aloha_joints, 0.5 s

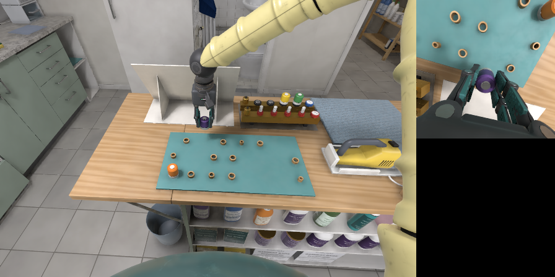R joints 130 14 39 102 -51 -51 60, 727 -13 112, 1 0 -100, 8 100 0, 34. Torso joints 652. Base. Camera 131 -2 622, 70 -3 -72, -4 -100 0
[2.261, 0.237, 0.682, 1.779, -0.882, -0.896, 1.053, 0.30, 0.652, 0.000, 0.000, 0.000]

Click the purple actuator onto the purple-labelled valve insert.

[2.312, 0.432, 0.616, 1.762, -0.904, -0.989, 0.869, 0.00, 0.653, 0.000, 0.000, 0.000]
